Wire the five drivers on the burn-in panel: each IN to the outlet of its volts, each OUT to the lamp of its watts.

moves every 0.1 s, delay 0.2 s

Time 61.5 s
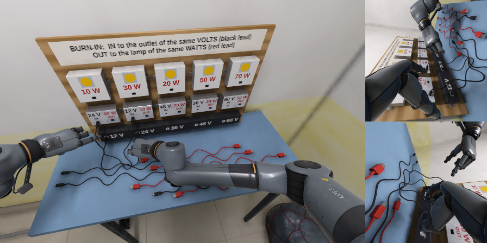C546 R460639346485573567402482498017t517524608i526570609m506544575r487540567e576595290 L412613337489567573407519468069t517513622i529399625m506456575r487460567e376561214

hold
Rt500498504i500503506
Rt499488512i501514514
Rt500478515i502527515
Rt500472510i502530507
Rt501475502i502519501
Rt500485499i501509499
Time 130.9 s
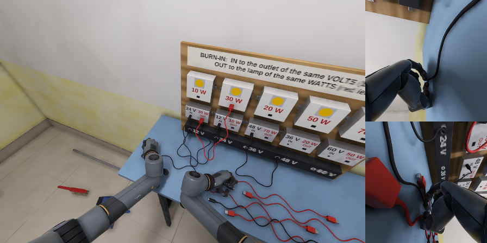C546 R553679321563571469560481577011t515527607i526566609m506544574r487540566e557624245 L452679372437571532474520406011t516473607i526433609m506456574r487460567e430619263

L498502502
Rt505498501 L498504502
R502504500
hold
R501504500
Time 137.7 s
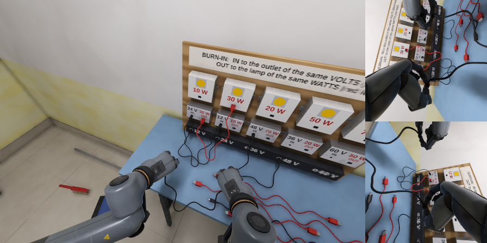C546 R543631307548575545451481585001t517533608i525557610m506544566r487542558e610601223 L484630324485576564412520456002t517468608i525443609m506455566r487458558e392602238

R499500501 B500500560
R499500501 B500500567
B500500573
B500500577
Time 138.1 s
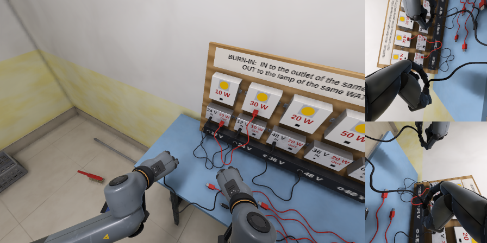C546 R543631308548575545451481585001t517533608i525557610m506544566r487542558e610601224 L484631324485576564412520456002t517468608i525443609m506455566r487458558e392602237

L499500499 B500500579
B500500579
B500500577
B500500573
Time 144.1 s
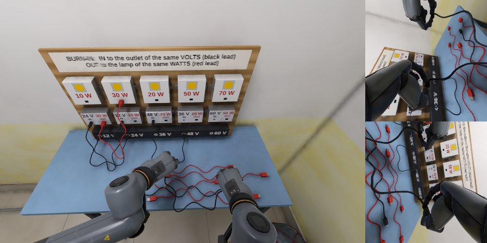C546 R543631307548575545451481585001t517533608i525557610m506544566r487542558e610601221 L484631324485575564412520456002t517468608i525443609m506455566r487458558e393603239

hold
hold
R497487515504496500500 L500488501500502500500
R494475532509491499500 L502476504500504500500
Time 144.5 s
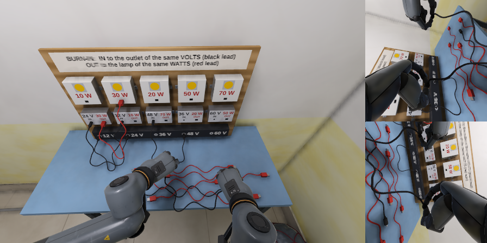C546 R543631307548575545451481585001t517533608i525557610m506544566r487542558e610601221 L484630324485575564412520456002t517468608i525443609m506455566r487458558e393603239

R495477543511487499500 L506472514501504501500
R498487547511485498500t501505498i499495497 L510476525501504501500
R502499547510483498500t501506498i499494497m500501499e516480521 L515488532500504500500
R505511545509482498500i500493496m500501498r500501499e514481517 L517503535500504500500
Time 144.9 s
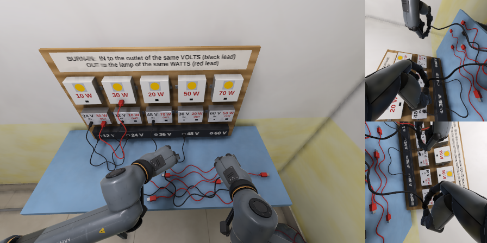C546 R541622322542568560439472574001t517533608i525557610m506544566r487542558e614598231 L486621328488574566410520461002t517468608i525443609m506455566r487458558e392600250

R506524541508481497500t502507497e507489513 L519513533501505500500t502496499i500505497
R505534539505481496500t502508497i499492495 L519519530501505500500t502495499i500506497r500500499
R503540536501481495500m500500499 L519524526501504500500t502494498m500500499
R500544535498481494500 L521526524501504500500i499507496m500500498r500499499
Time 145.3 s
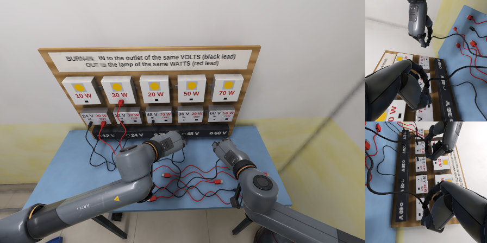C546 R542628341527558577421467552001t516533608i525557610m506545564r486543557e617594237 L493623342492574567408519467002t517468608i525443609m506455566r487458558e398602262

R498546534495482494500 L524526522501505500500t501493497i499508495r500499499
R496546534492483495500 L525523520500505500500t501492497
R495541536489484497500 L519514524500505500500
R494534537488486499500 L512505527501505500500t502492497
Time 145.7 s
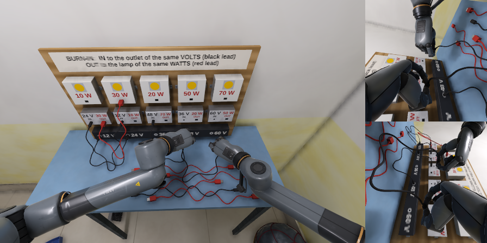C546 R541647357511559580408476530001t516533608i525557610m506545563r486543557e610601247 L503634352495573568406519473002t517468608i525443609m506455564r486457557e408606270

R496526536489489500500 L504500526501505500500
R498519529491492501500 L500499520501504500500
R500510516495496501500 L498499510
Lt502495498i500506496
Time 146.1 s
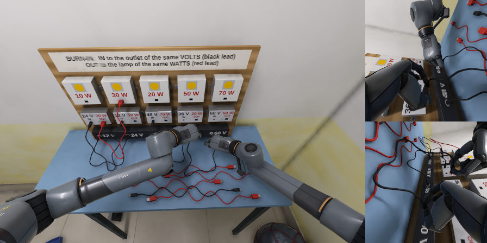C546 R538661372498570571403482515001t516533608i525557610m506545563r486543557e601602264 L508636363500573569404518480002t517467608i525443609m506455564r486457557e411602277

R501499498500500500500t502507497 L500499498t501497499i499505497
Rt502504498i500495497 Lm500500501r500501501
Rm500500501
Rr500499501 Lm500500502
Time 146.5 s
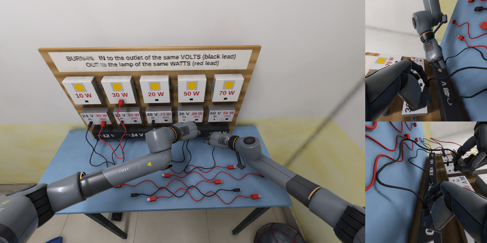C546 R538662375495572569403481513001t516533608i525557610m506545563r486543557e600602266 L508636365500572569404519481002t517468608i525443609m506455564r486457557e411602279

Rm500500502
hold
R499499506t502506498i500494496r500500501
R498499517499500500500t502509497i499491495
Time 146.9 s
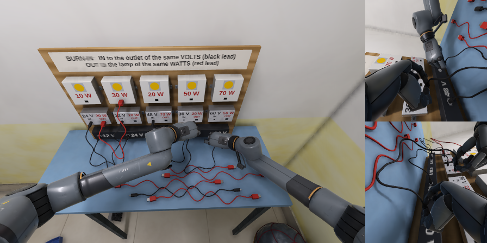C546 R538662374495573569403481514002t517533607i525557609m506545565r487542557e600602265 L508636365500573569404519481002t517468608i525443609m506455566r487458558e411602278

R497499519m500500499r500501500e486501515
R498500511t502510496r500501499
R499500502m500500498 L500500500
hold
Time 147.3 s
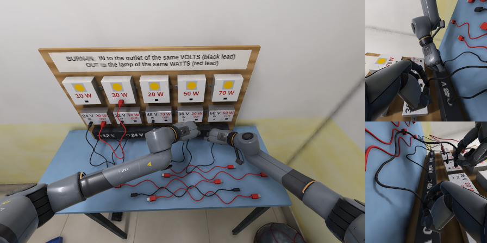C546 R538662380495573568403481514001t516533608i525557610m506545565r486543558e595602270 L508636365500573569404519481002t517468608i525443609m506455566r487458558e411602278

hold
hold
hold
R500501502500499500500
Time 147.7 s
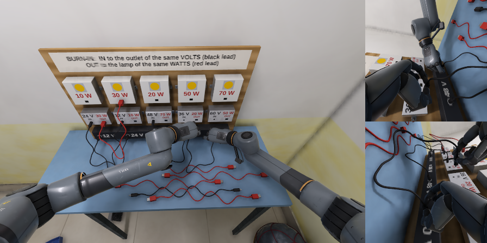C546 R537662380495573568403481514001t516533608i525557610m506545563r486543557e595602270 L508636365500572569404519481002t517468608i525443609m506455566r487458558e411602278

R500501503
R500500504
R499499504
R499499505t503510496i499489494r500500499
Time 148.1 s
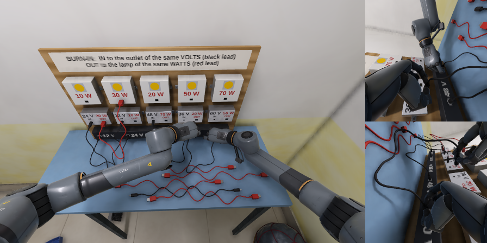C546 R538663381495573568403481513001t516533608i525557610m506545563r486543557e595602271 L508636365500573569404519481002t517468608i525443609m506455566r487458558e411602278

R500500506t503512495i499488492
R500500506t503514494i499486491
Rt503516492i499485489
Rt503518491i499483488
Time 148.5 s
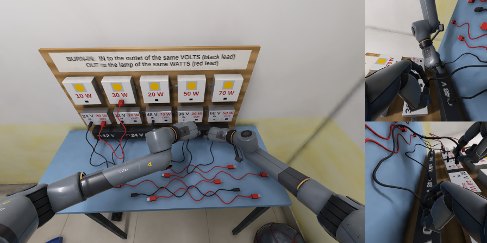C546 R537663382495573568403481513001t517533608i525557609m506545563r486543556e594603272 L508636365500572569404519481002t517468608i525443609m506455566r487458558e411602279

Rt503520490i499482487
hold
R500499505
R500498506
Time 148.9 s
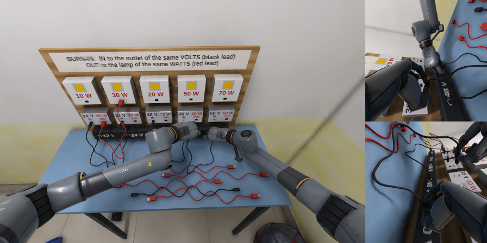C546 R537663383495573568403481513001t517533608i525557609m506545563r486543556e593603272 L508636365500572569404519481002t517468608i525443609m506455566r487458558e411602279

R500498508
R500498509
R500499509
R500499510
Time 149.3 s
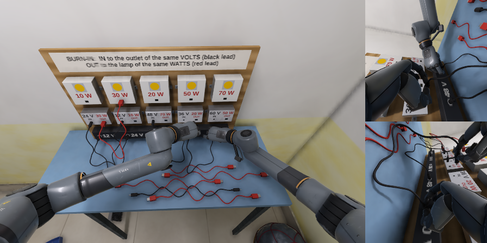C546 R537662383495573568403481513001t517533608i525557609m506545563r486543556e593602273 L508636365500572569404519481002t517468608i525443609m506455566r487458558e411602279

hold
R500499509
R500500509
R500500509
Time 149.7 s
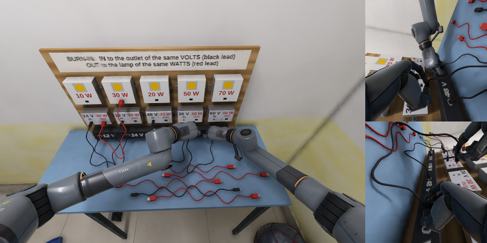C546 R537662384495573568403481513001t517533608i525556609m506545563r486543556e592602274 L508636365500572569404519481002t517468608i525443609m506455566r487458558e411602279

R500500509
R500500509
R500500509
R500500509
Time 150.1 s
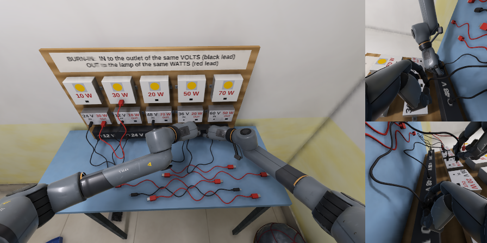C546 R537662385495573568403481513002t517533608i525556609m506545563r486543556e592602275 L508636365500572569404519481002t517468608i525443609m506455566r487458558e411602279

hold
hold
hold
R500500504
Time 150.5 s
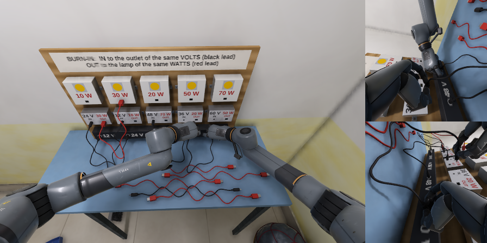C546 R537662386495573568403481512001t516533608i525556609m506545563r486543556e591602275 L508636365500572569404519481002t517468608i525443609m506455566r487458558e411602279

R500500501
R500500497
R500500493
R500500490t504518490i499484489
R499500489t506519489i499483488
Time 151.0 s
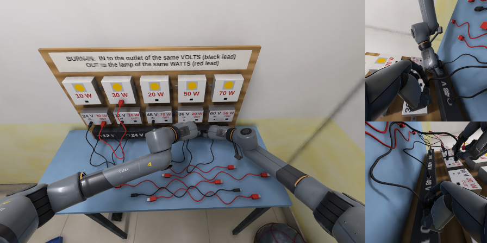C546 R538662384495573568403481513001t515533608i525556609m506545563r486543556e593602272 L508636365500573569404519481002t517468608i525443609m506455566r487458558e411602278

R500501487i499482487 L500498498500501500500
R500501485
R500500485t507517490i499484488
R499500486t506513493i499487492m500500499
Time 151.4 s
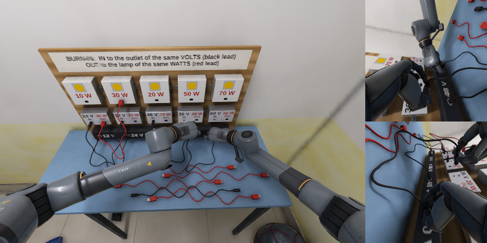C546 R538662380495573568403481513000t514534608i525556610m506545563r486543556e596602270 L508636365501573569404519482002t517468608i525443609m506455566r487458558e411601279

R500501491t506509495i499491494r500500499
hold
hold
Ri499491495m500500501r500500501
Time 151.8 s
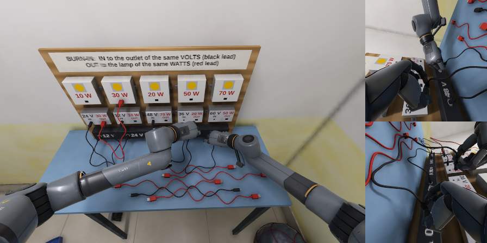C546 R538662376495573568403481513001t516533608i525556609m506545562r486543556e598602267 L508636365501573569404519482002t517468608i525443609m506455566r487458558e411601278

hold
hold
hold
hold
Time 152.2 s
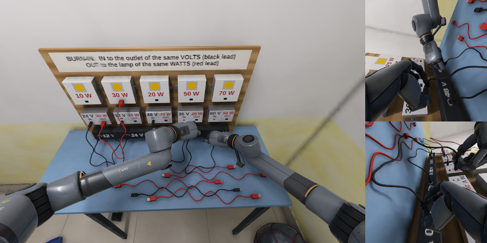C546 R538662376495573568403481513001t516533608i525556609m506545563r486543556e598602267 L508636365501573569404519482002t517468608i525443609m506455566r487458558e411601279

R499498507
R498497512
R498498510
hold
hold
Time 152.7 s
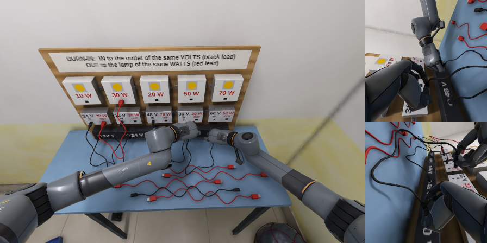C546 R537662379495573568403481513001t516533608i525556609m506545563r486543556e596602270 L508636365501573569404519482002t517468608i525443609m506455566r487458558e411601279

L500500499
hold
hold
hold
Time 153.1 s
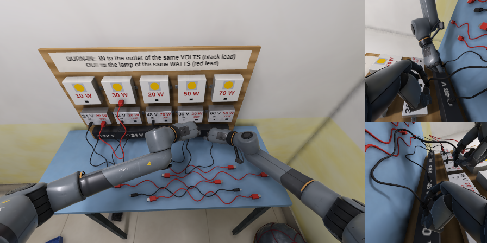C546 R537662380495573568403481513001t516533608i525556609m506545563r486543556e596602270 L508636365501573569404519482002t517468608i525443609m506455566r487458558e411601279

R500500502
R501500504501501500500
R501500505
R500501504
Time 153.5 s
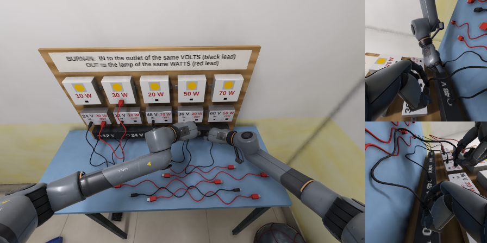C546 R537662380495573569403481513001t516533608i525556609m506545563r486543556e595602270 L508636365501573569404519482002t517468608i525443609m506455566r487458558e411601278

R500500504
R499499504
R500499503
R500500501
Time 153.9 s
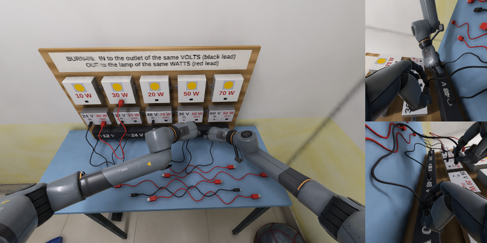C546 R537662382495572569403481513001t516533608i525556609m506545563r486543556e594602271 L508636365501573569404519482002t517468608i525443609m506455566r487458558e411601278

hold
hold
hold
hold
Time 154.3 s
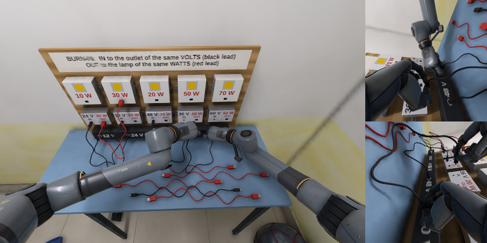C546 R537662383495572569403481513001t517533608i525556610m506545563r486543556e594602272 L508636365501573569404519482002t517468608i525443609m506455566r487458558e411601279

R500500501
R500500502
R500500503
R500500504 Lt500496499i500504498r500500501
R500500505t502513493i499490494
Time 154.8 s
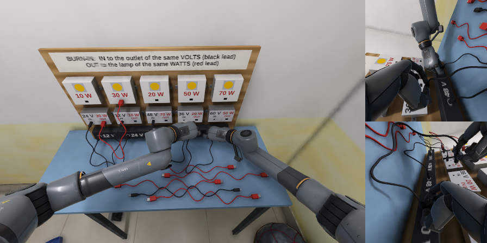C546 R537662383495573569403481513001t517533608i525556610m506545563r486543556e593602272 L508636365501573569404519482002t517468608i525443609m506455566r487458558e411601279

R500500505t502514493i499488493
R500500505t503516491i499487491
R500500505500500500500t503518490i499485490
R500500506t504520489i499483489
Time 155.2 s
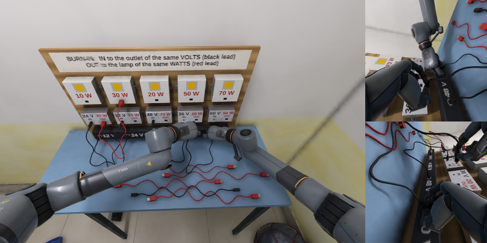C546 R537662384495573569403481513001t517533608i525556610m506545563r486543556e593603273 L508636365501573569404519482002t517468608i525443609m506455566r487458559e411601279

R500500507i499482488
R500500508
hold
R501500509
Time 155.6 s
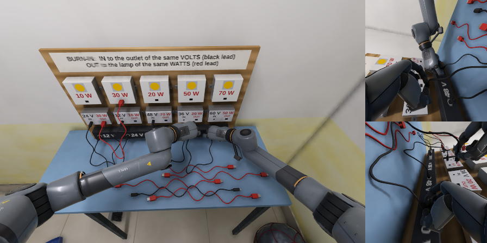C546 R537662385495573568403481513001t517533608i525556609m506545563r486543556e592603274 L508636365501572569404519482002t517468608i525443609m506455566r487458559e411601279

hold
hold
hold
hold
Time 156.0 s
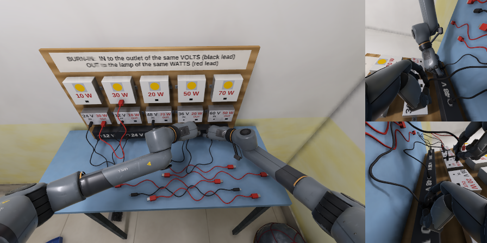C546 R537662385495573568403481513002t518533608i525556610m506545563r486543556e592603274 L508636365501572569404519482002t517468608i525443609m506455566r487458559e411601279

hold
R500499505
R500499501500500500500
R500499496
R500499491
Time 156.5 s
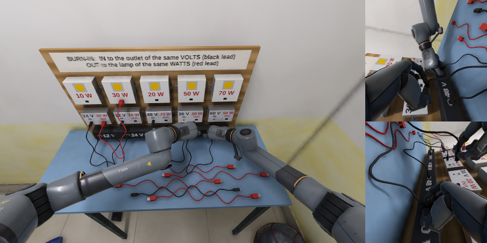C546 R537662384495573568403481513001t518533608i525556610m506545563r486543556e593602273 L508636365501573569404519482002t517468608i525443609m506455566r487458559e411601279

R500499488t502519490i499484489
R500499487t502514492i499488492m500500499r500500499
R500500485t501510495i499491495
R501500485 L501500500
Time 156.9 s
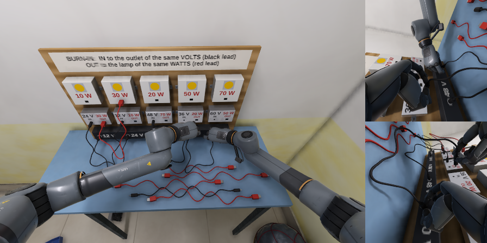C546 R537662380495573568403481513001t516533608i525557610m506545563r486543556e596602270 L508636365501573569404519482002t517468608i525443609m506455566r487458559e411601279

R500501490 L500500500
Ri499491494m500500501
hold
hold
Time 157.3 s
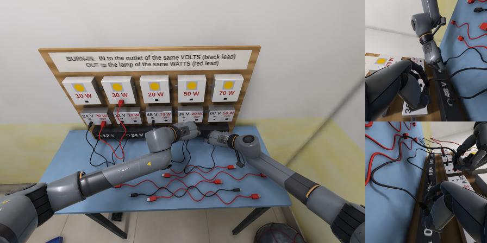C546 R538662376495573568403481513001t516533608i525557610m506545563r486543556e598602267 L508636365501573569404519482002t517468608i525443609m506455566r487458559e411601279

hold
R503508490501506500500
R505517479501512500500
R506521474502514500500t503510495i499490494r500500501
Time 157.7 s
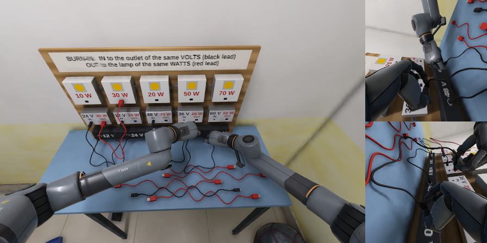C546 R538663374497573569403481516001t516533608i525557610m506545563r486543556e599603264 L508636365501573569404519482002t517468608i525443609m506455566r487458559e411601278

R506520476502513500500
R504522485501508499500
R501522495i499491494 L500500501
R500518500
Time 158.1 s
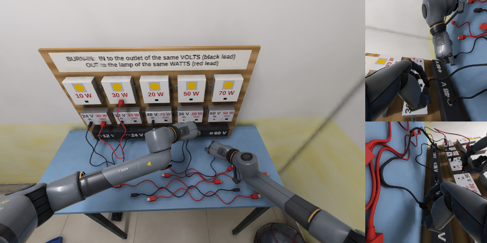C546 R541672365509571570407481532001t516533608i525557610m506545563r486543556e596610253 L508636365501573569404519482002t517468608i525443609m506455566r487458559e411601279

R500512500
R500505500
hold
hold
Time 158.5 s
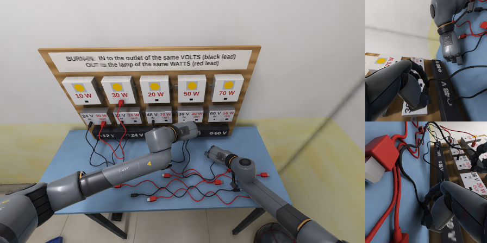C546 R541678365510571570407481533001t516533608i525557610m506545563r486543556e591614250 L508636365501573569404519482002t517468608i525443609m506455566r487458559e411601278

R500501500
hold
hold
Rt503507497i500493496
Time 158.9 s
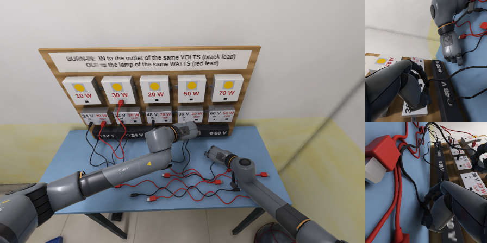C546 R541678365510571569407481533001t516533608i525557610m506545563r486543556e591614251 L508636365501573569404519482002t517468608i525443609m506455566r487458559e411601279

Rt501502499i500497499
Rt500499500i500501500
Rt500498500i500502500
Rt500498500i500503500
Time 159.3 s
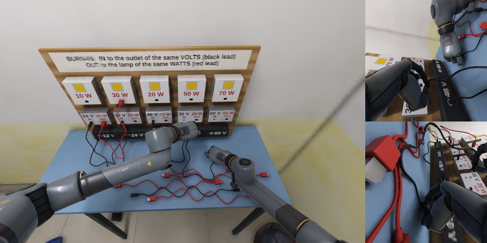C546 R541678365510571569407481533002t516533608i525557610m506545563r486543556e591614251 L508636365501573569404519482002t517468608i525443609m506455566r487458559e411601279

Rt500497500i500503500
Rt501495500i501507499m500499503r500499502
Rt501494500i501507499m500499507r500499505
Rt501497500m500498507r500499505
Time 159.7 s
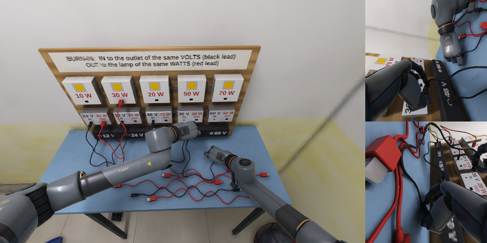C546 R541678365510571569407481533007t516529608i525561610m506545564r486543557e591615251 L508636365501573569404519482002t517468608i525443609m506455566r487458559e411601279

Rm500500506r500499505
Rm500500505r500499505
Rr500499504
R500499500r500499503
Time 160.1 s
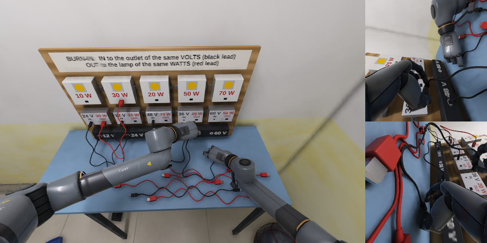C546 R541678365510571570407481533012t517527608i526566609m506543572r487541564e591615250 L508636365501573569404519482002t517468608i525443609m506455566r487458559e411601279

R500497500
R500494500
R500489500
R500485499
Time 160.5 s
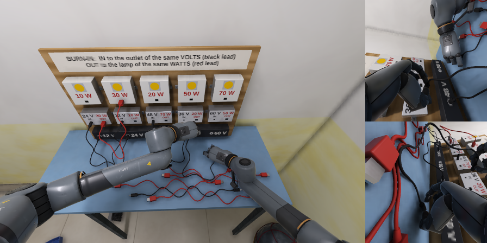C546 R541677365510571570407481533012t517527608i526566609m506543574r487540566e592614251 L508636365501573569404519482002t517468608i525443609m506455566r487458559e411601279

R500480495
R500478492m500500501
R500486494
R500495498
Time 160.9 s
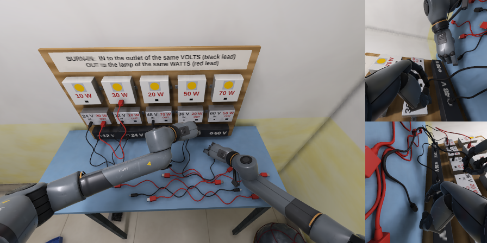C546 R541669363510571570407481533012t517527608i526566609m506543574r487540566e601606253 L508636365501573569404519482002t517468608i525443609m506455566r487458559e411601279

hold
hold
hold
hold
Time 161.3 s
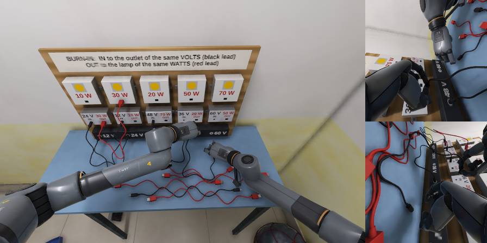C546 R541668363510571570407481533012t517527608i526566609m506543575r487540566e603605253 L508636365501573569404519482002t517468608i525443609m506455566r487458559e411601279

hold
hold
hold
hold
hold
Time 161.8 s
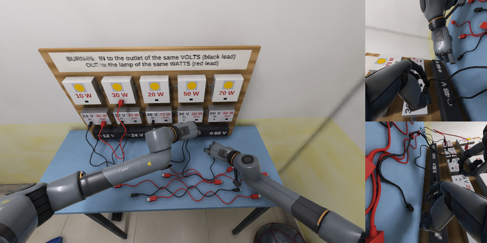C546 R541668363510571570407481533012t517527608i526566609m506543575r487540566e603605253 L508636365501573569404519482002t517468608i525443609m506455566r487458559e411601279

R499513500501503501500
R499526500501505501500
R499527499
R499519499
